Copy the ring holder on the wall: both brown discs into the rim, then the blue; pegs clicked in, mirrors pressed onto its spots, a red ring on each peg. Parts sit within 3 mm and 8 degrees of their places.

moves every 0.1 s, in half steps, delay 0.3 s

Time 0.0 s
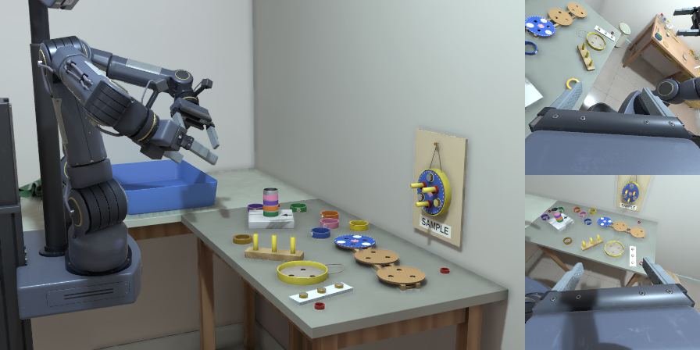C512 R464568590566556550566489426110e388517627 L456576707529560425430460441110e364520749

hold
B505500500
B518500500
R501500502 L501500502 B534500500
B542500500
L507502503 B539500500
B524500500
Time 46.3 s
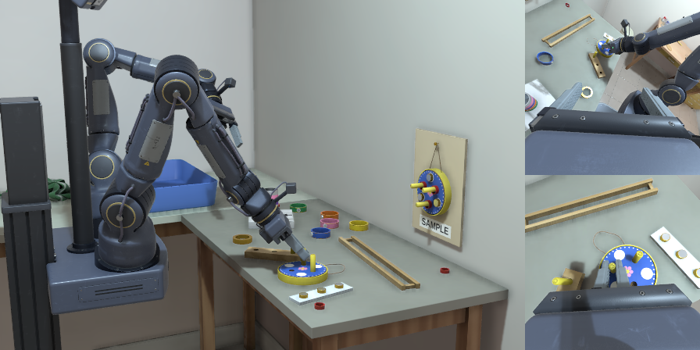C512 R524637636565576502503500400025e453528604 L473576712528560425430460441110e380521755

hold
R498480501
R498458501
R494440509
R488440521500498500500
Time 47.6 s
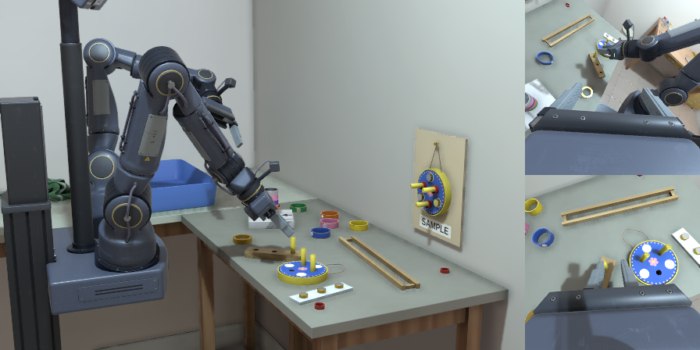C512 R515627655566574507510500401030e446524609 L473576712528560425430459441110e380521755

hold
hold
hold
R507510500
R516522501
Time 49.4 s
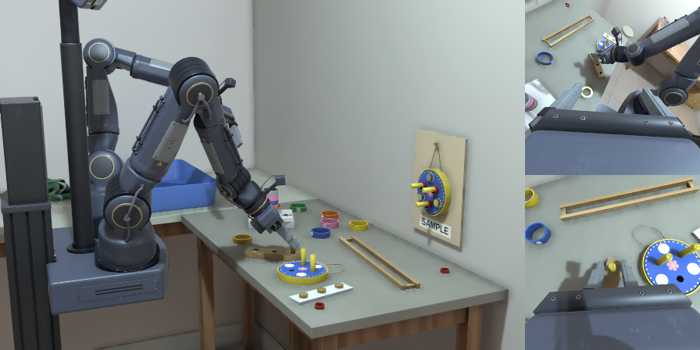C512 R520637659567574508512500401029e461530613 L473576712528560425430460441110e380521755

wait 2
R498486501
R499472498
R498460490
R496460476
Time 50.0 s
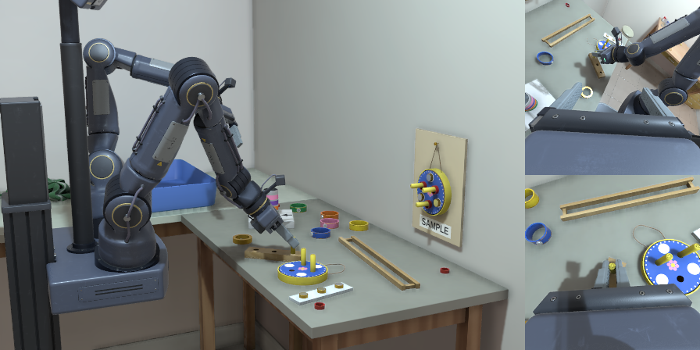C512 R519636659567574508512500401011e461530613 L473576712528560425430460441110e380521755

R494474446500504500500
R491492418500506500500
R490504399500508500500
R489504400500508500500
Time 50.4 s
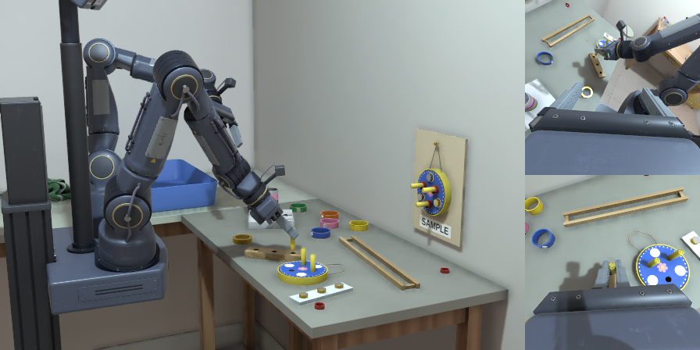C512 R519629654567574507511500401011e450525610 L473576712528560425430459441110e380521755

R491504411500508500500
R491504425500506500500
R494502446500504500500
R494500463
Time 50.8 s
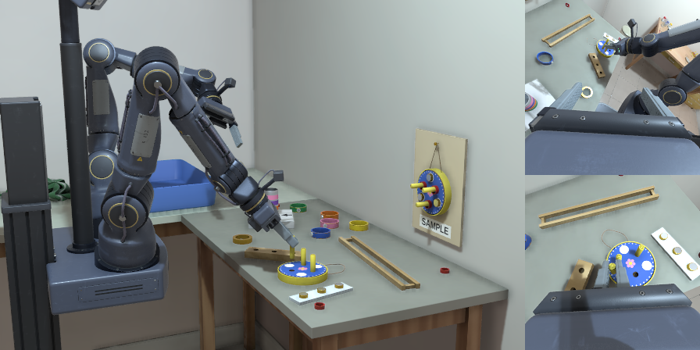C512 R517630634567574504506500400011e440523605 L473576712528560425430460441110e380521755

R496498481
hold
hold
hold
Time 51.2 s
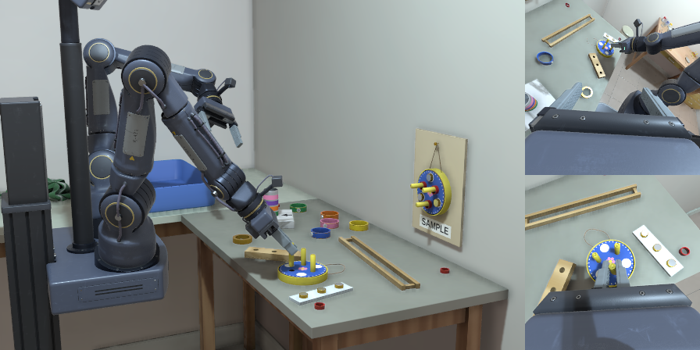C512 R517630626567574503504500400011e437523604 L473576712528560425430459441110e380521755

R498506501
R500514503
R500518500
R500518500
R497520500
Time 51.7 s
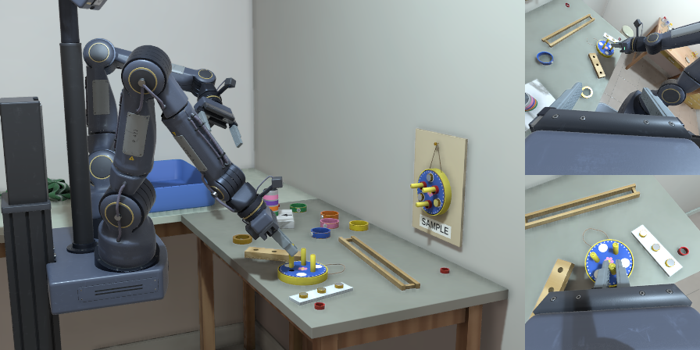C512 R517631626567574503504500400011e437523604 L473576712528560425430460441110e380521755

R498518501
R498512501
hold
hold
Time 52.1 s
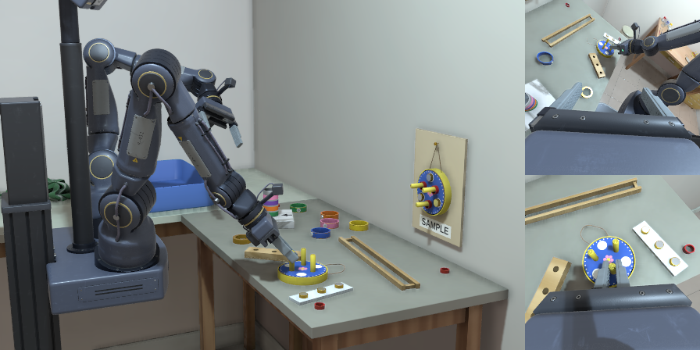C512 R517636626567574503504500400011e444525602 L473576712528560425430460441110e380521755

hold
R497506500
R497514500
R497518500
R497522500
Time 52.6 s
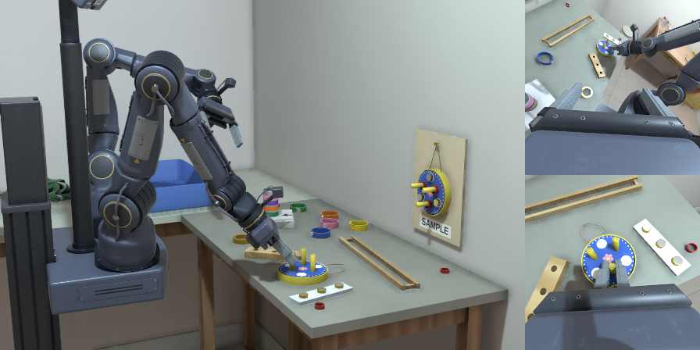C512 R517637626567574502504500400011e445526602 L473576712528560425430460441110e380521755

hold
hold
R499514498
R498504501
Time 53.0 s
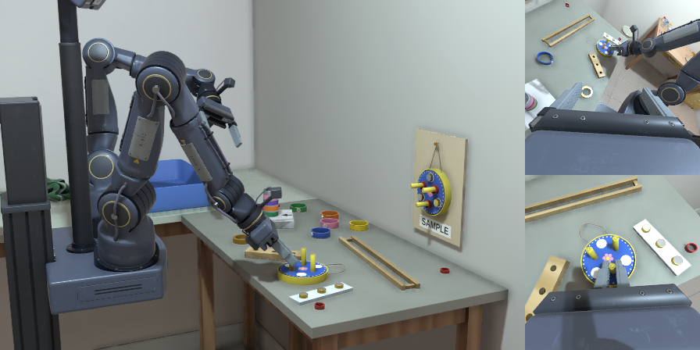C512 R517637626568573502504500400011e446526602 L472576712529560425430460441110e380520755

R498498501
R497494500
R497492500
hold
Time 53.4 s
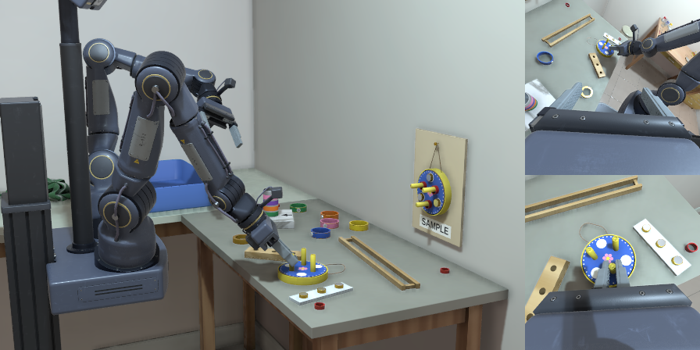C512 R517637626567574502504500400011e445526602 L473577712528560425430459441110e380521755

hold
hold
R500502500
R498504501500500500519
hold
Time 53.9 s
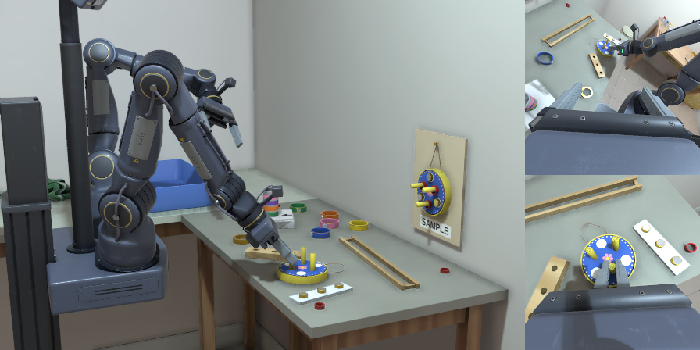C512 R517636626567574503504500400011e444525602 L473576712528560425430460441110e380521755

R497500500
hold
hold
hold
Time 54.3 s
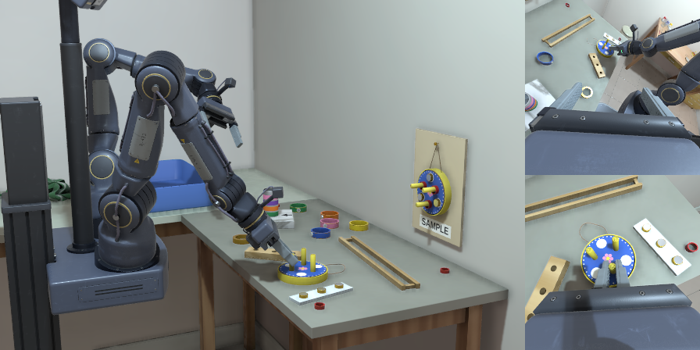C512 R517637626567574503504500400011e445526602 L473576712528560425430460441110e380521755

hold
hold
hold
hold
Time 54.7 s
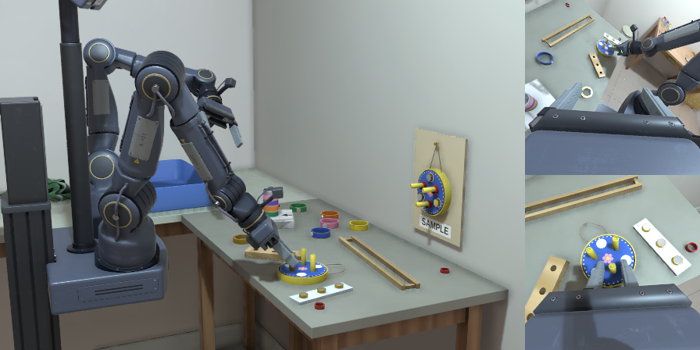C512 R517637626567574503504500400030e445526602 L473576712528560425430460441110e380521755

R497480500
R499458498
R499440496500502500500
R503438490500502500506
R512458472500506500500
R522488448500510500500
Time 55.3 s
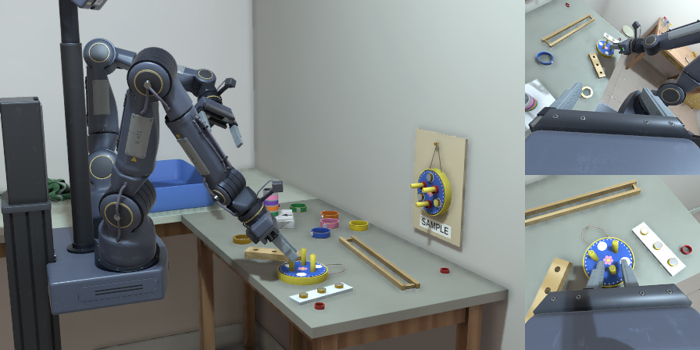C512 R517630625567574502503500400030e437523604 L473576712528560425430460441110e380521755

R530516425500514500500
R535532414500518500500
R533538415500518500500
R528532429500514500500
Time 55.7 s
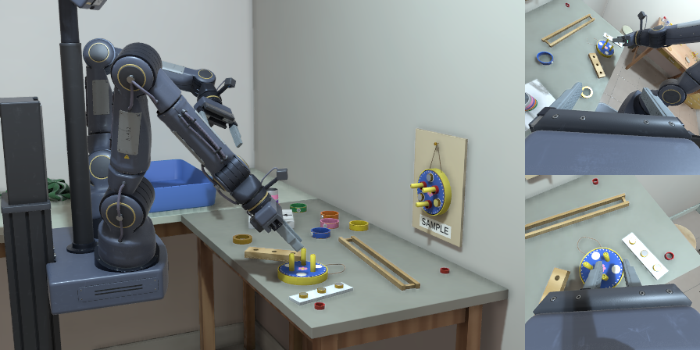C512 R520625618567574499499500400036e432522605 L473576712528560425430460441110e380521755

R520524445499512498500
R512514465499508498500
R506506481
hold
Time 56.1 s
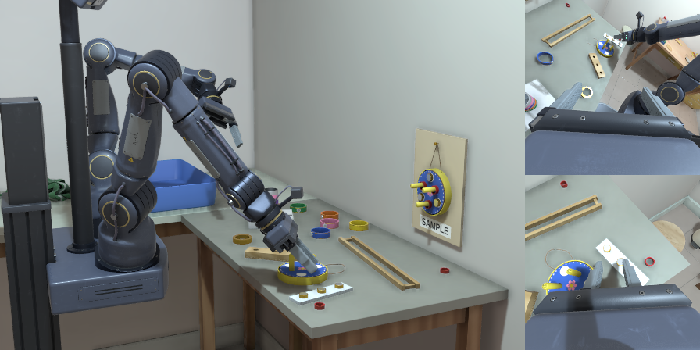C512 R528633601566575491486500401036e443526601 L473576712528560425430460441110e380521755

hold
hold
hold
R504510499
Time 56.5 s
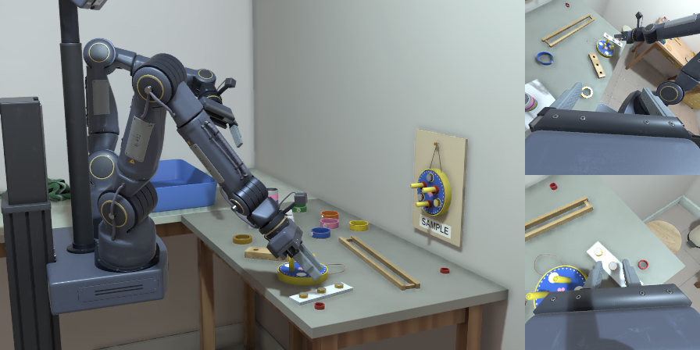C512 R529634599566574490485500401036e444527599 L473576712528560425430460441110e380521755

R513522498
R515530497500502500500
R510528498
R506524501
R501520502
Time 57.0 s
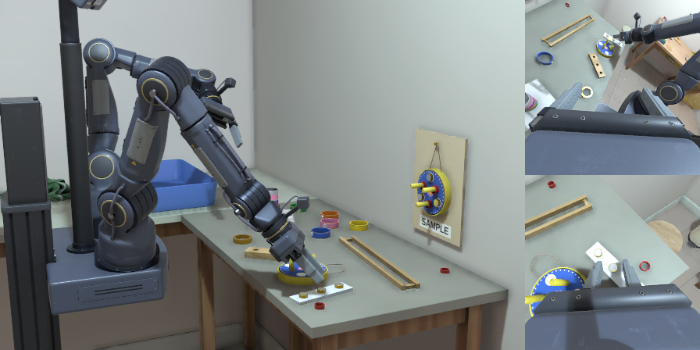C512 R531637598566574490485500401036e447529598 L473576712528560425430460441110e380521755

hold
hold
R497498500
R497498500502500499464
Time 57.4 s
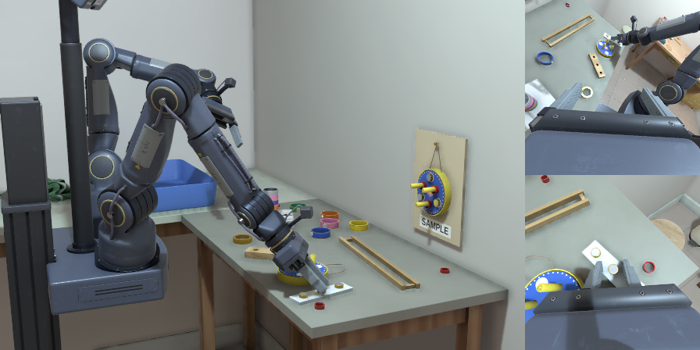C512 R532642598566574489484500401036e452532595 L473576712528560425430460441110e380521755

hold
R498498501500500500500
R498498501
hold
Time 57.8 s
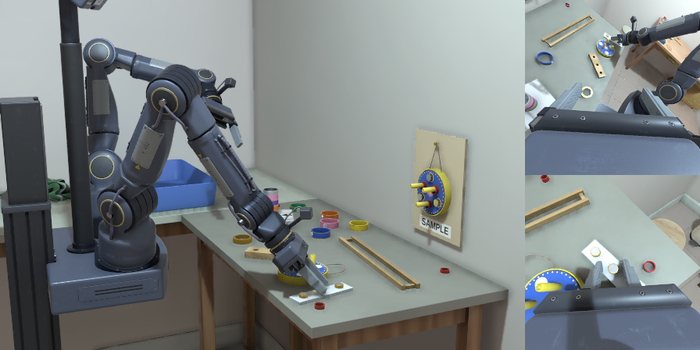C512 R532642598566574490484501401036e452533594 L473576712528560425430460441110e380521755

hold
hold
hold
hold
